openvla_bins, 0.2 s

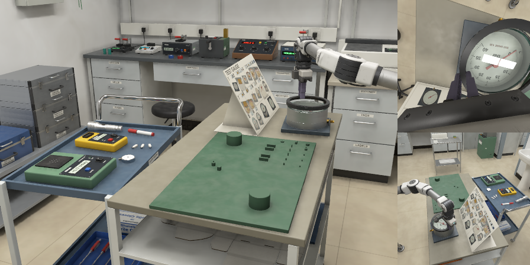R 455 -165 1897, 3 94 34, 10 33 -94, 12. Base. Camera 632, -2 -94 -35

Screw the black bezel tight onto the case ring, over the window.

128 130 128 128 126 127 0 128 128 128
